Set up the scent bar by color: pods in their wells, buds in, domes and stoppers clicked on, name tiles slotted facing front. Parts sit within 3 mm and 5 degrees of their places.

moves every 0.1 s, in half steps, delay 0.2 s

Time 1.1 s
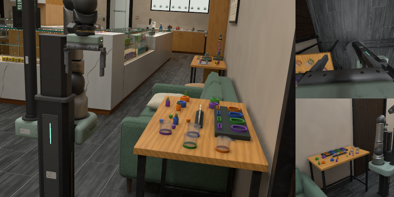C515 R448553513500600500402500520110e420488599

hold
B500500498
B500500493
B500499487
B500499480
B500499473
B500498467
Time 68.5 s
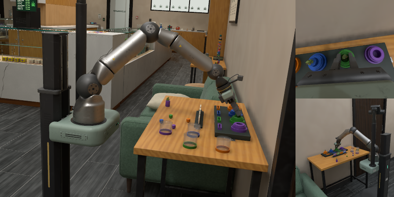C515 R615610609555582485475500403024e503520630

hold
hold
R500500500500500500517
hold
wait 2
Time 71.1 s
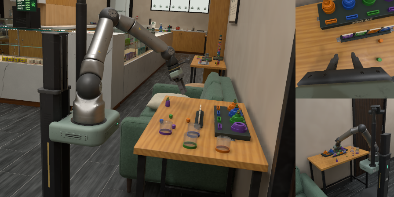C515 R551600671543589486470500405041e448506656

R434506561502502504500e470500501
R455522544e489502502
R477528523501500503500
R490528510
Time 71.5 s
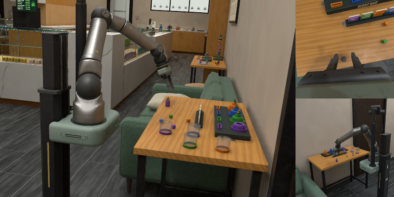C515 R537601684541590487469500405041e440507657

R498520503
R500510500
hold
hold
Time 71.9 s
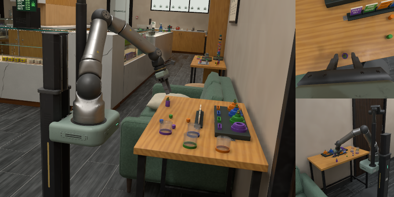C515 R536606685540591487469500405041e441508659

hold
R500512500
R502528501
R502542501
R500550500
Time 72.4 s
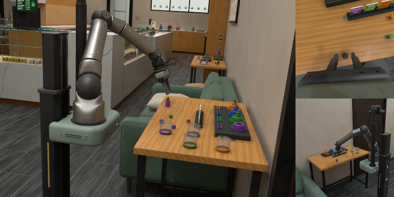C515 R536607685540591487469500405041e441509660

R500540500
R500526500
R500512500
R500504500
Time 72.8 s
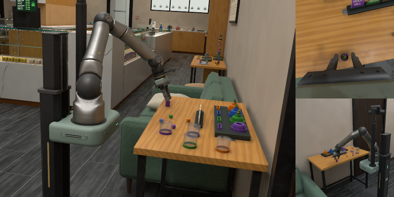C515 R536617685540591487469500405041e443513664

hold
hold
R500500500500502500479
hold
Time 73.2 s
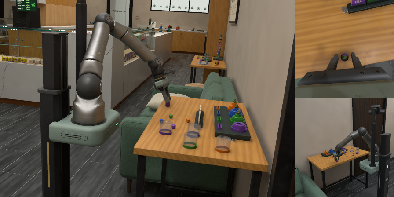C515 R536618685540591487469500405041e444513664

R500500500500500500500
hold
R501490498500500500495
R501472498
R511456483
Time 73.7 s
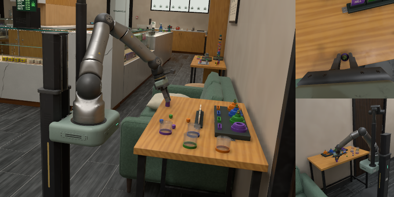C515 R536618685540591486468500405024e443513664

R530446460500502500500
R547452435500504500500
R557470420500504500500
R560486415500504500500
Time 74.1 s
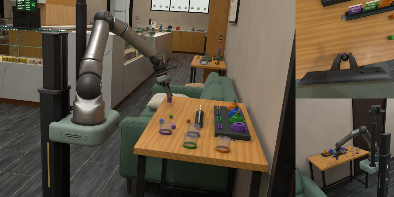C515 R540608679540591486467500406024e446507657

R561490414500504500500
R560490412500506500500
R561490414
R561488414498504499500
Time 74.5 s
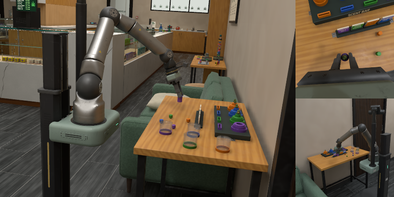C515 R553604660539591485464500407024e456505651

R561488414498506499500
R561488414501506498500
R563490412501504498500
R563488412500504500500
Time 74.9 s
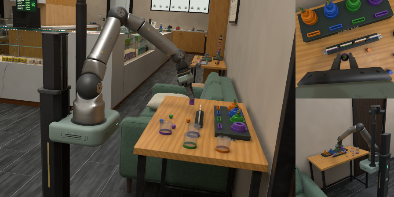C515 R567602641539591483460500408024e467504645

R560490415500506500500
R561490414
R563488412500504500500
R561488414500506500500
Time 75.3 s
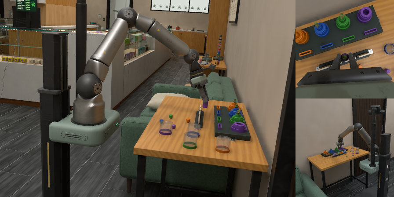C515 R579600624538591482457500410024e476505639

R560488415
R560488412498504499500
R563490412499506497500
R560494415
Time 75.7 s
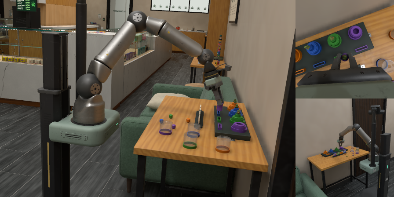C515 R594597602537591481454500411024e492511629

R558500419500504500500e559540467
R545512438500504500500e550540481
R522530471e529526493
R503532492
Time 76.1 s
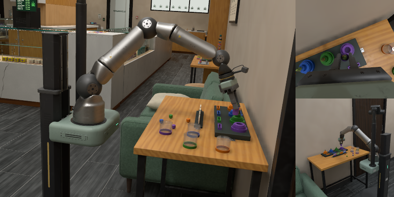C515 R607596584536591479451500413024e504519622

R499518502
R499506502
hold
R500502500
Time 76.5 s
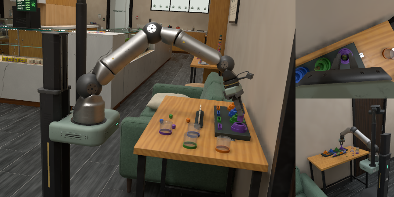C515 R609601582537591479450500413024e506520622

hold
R500500500
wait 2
R500510500
R500518500
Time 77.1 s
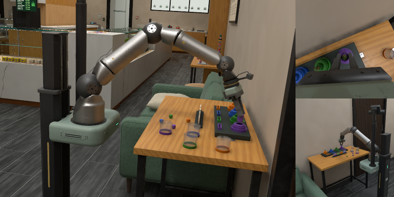C515 R609602582537591479450500413024e506520622

R502522501
R500518500
R500518500
R500518500
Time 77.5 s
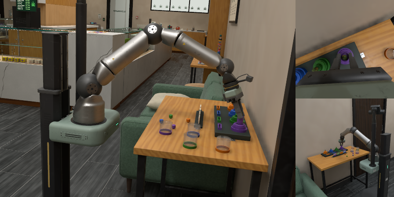C515 R609605582537591479450500413024e507522623

R500518500
R500516500
hold
hold
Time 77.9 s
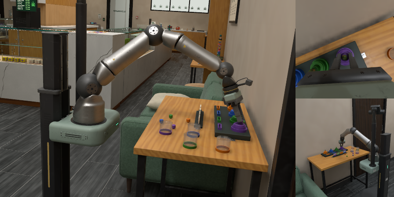C515 R609609582537591479450500413024e508523623

hold
R499500502500500500518
hold
R500500500
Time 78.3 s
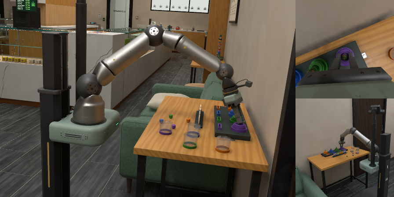C515 R609610582537591479450500413027e508523623

hold
R500490500
R498472499
R483456489502504501500
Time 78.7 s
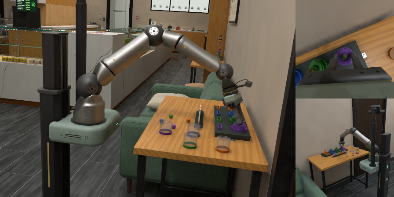C515 R609610582537591479450500413042e508523623

R459450472501510503500
R437458454501514503508
R421482446503518502500
R412498440503520502511
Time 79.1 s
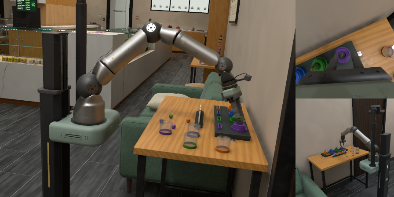C515 R602600578535591477446500416042e501516622

R411502439502520504500
R412504437502522504505
R414504439502522504500
R412502440502520504505
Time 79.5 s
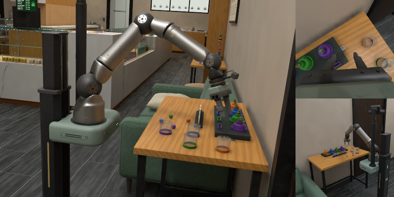C515 R586599566530592475436501423055e495509620

R410502441502520504500
R411504439502520504506
R412504440502520504500
R426510449502518501500
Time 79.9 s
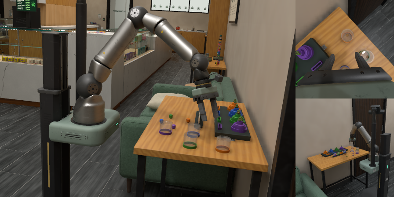C515 R566600553524593473424501435065e487503617

R449524465502512501500
R470532480501508503500
R488528492
R498518499
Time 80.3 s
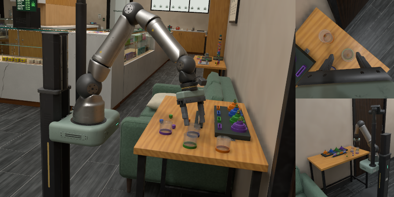C515 R549604541519594472416501445071e484501612

R500510500
hold
R502500501
hold
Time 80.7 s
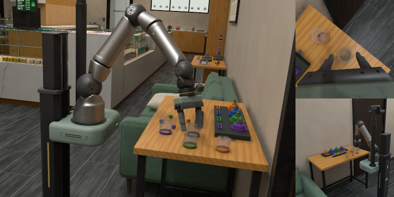C515 R548607541518594471416500446071e486501612

hold
hold
hold
R498512499
R497526501
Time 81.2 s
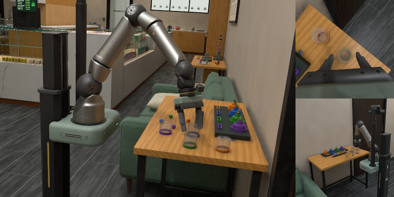C515 R548607541518594471416500446071e486501612

R499540502
R500546500
R500538500
R500524500
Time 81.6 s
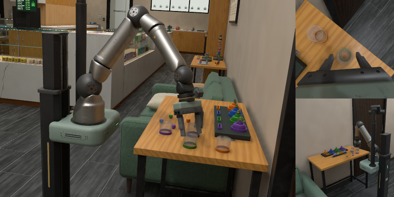C515 R548614541518594471416500446071e488503611

R500512500
hold
hold
hold
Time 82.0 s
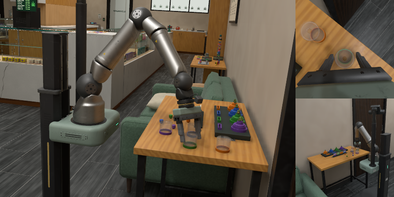C515 R548619541518594471416500446071e492505609

hold
R500498500500500500472
hold
R500500500
hold
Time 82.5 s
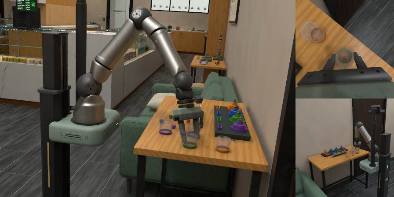C515 R548618541518594471416500446055e492505609

R500498500
R502482501
R504464505
R520448521
R539442539
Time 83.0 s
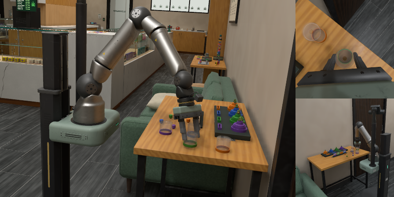C515 R549614541518594471416500446055e489504611

R554452556
R562468565
R568478571
R570478572
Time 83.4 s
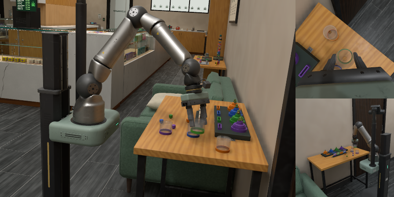C515 R560604553518594471416500446055e488505620

R570478572
R568478571
R568478571501498498500
R568478571
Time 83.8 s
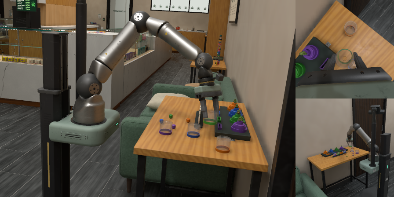C515 R575599569518594471416500446055e492510629

R568480571
R570480572
R570478572
R571478570
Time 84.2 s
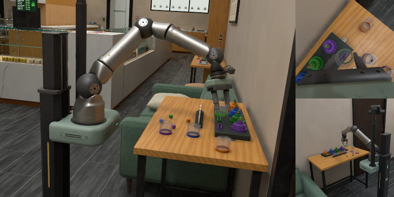C515 R590594584519594471416500446055e498518634

R569478569
R569480569
R564488566
R558500561500498500500e544564499
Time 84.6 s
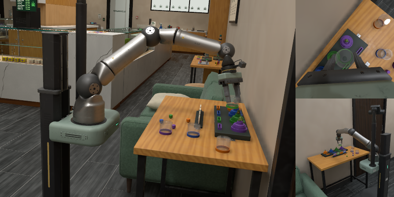C515 R604590598519594471416500446055e504525636

R536518536e529550503
R513532513e510524507
R501522498e501506506
R500510500
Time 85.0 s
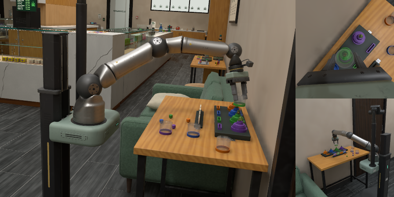C515 R614592608518594471416499445055e513538636

hold
hold
hold
R500520500
R500542500
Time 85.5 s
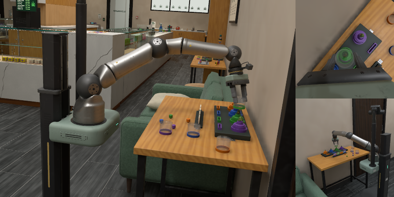C515 R614594608519594471416500445055e513538636

R500548500
R500542500
R500532500
R500522500
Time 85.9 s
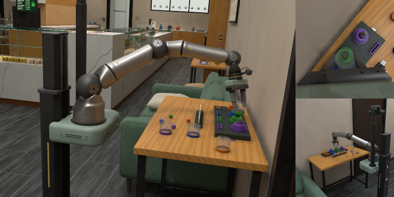C515 R614601608519594471416500445055e513540638

R500520500
R501522498
R501530498
R501538498
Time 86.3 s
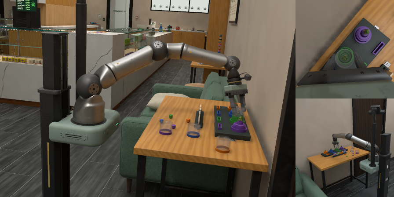C515 R614606608519594471417500445055e514542639

R501538498
R501536498
R501520498
R500506500
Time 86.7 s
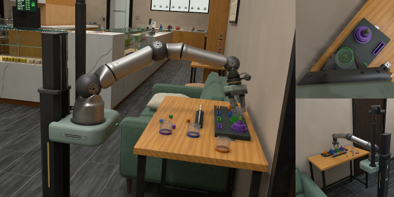C515 R614606608520594471417500445055e514543639

R500502500
hold
hold
R500502500502500501517
hold
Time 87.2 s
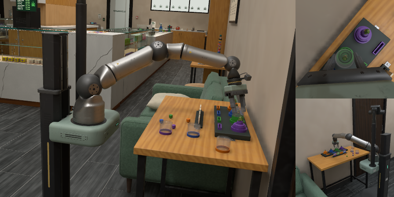C515 R614606608519594471417500445055e514542639

hold
R500498500
R500488500
R498470499
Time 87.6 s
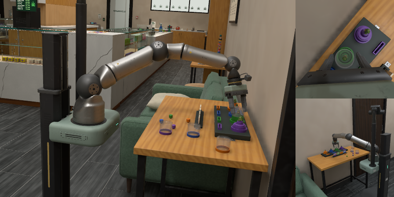C515 R614607608519594472417500445072e514542639

R490448493
R475428483498500499500
R453434470
R430462454497500498500
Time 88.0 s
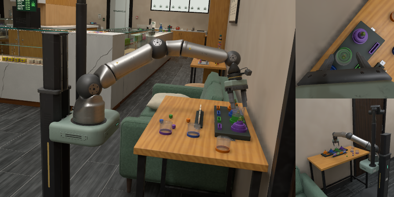C515 R612598607519594472417500445072e513539638

R415492444497498498500
R410510443497498498500
R411518442496498499500
R410520443496498499500
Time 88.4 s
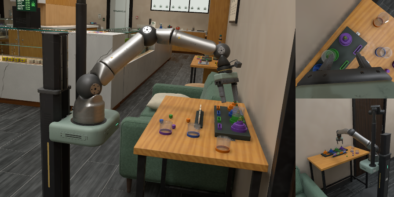C515 R594592595521593470417501444072e497522642

R410520443497500498500
R413520443497500498500
R413520443496498499500
R411518442496498499500
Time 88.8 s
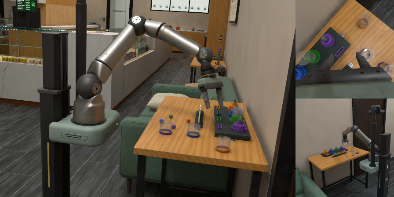C515 R576596584523592468418501443072e488513641

R425524451
R448534467498500499500
R470536480
R487530491
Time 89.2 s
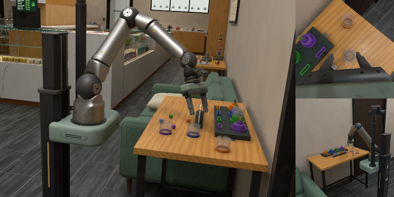C515 R558602572525591466419501442072e478504635

R498520499
R502510501
hold
hold
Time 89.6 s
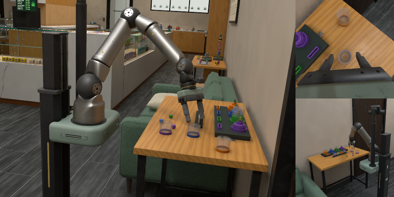C515 R556607571525591466418500442072e479505635

hold
R499512502
R499526504
R501540503
R500546500
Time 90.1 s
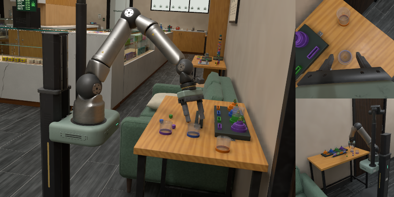C515 R556609572525591466418500442072e481506635

R498538499
R500524500
R500512500
hold
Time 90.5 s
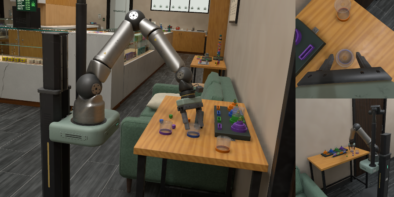C515 R556617572524591466418500442072e485508634

hold
hold
R500498500500500500472
hold
